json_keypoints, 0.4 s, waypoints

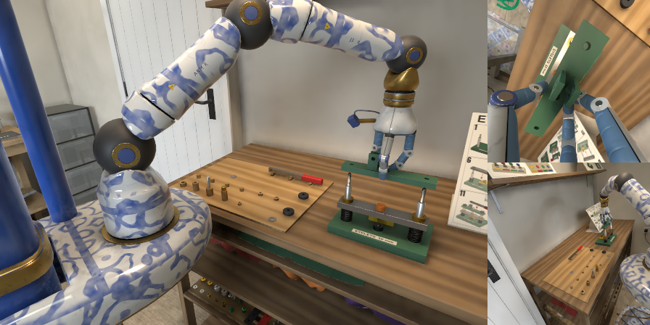R 556 -291 175, 0 1 -100, 98 22 0, 20, tips 0 -43 146, 4 2 145, -5 2 146. Base. Camera -104 -559 464, 59 72 -38, 76 -65 -6
{"arm": {"points": [555.6, -292.6, 295.3, 536.3, -295.4, 175.2, 575.2, -286.7, 175.4], "thumb": [0.0, -43.2, 145.9], "index": [4.3, 2.4, 145.2], "middle": [-5.1, 2.4, 145.9]}, "base": [0.0, 0.0, 0.000]}

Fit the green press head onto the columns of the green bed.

{"arm": {"points": [546.1, -294.6, 294.2, 518.3, -298.5, 174.3, 572.8, -286.3, 174.3], "thumb": [0.0, -10.6, 135.0], "index": [-28.5, -16.8, 111.8], "middle": [29.7, -16.6, 111.3]}, "base": [0.0, -0.1, -0.001]}
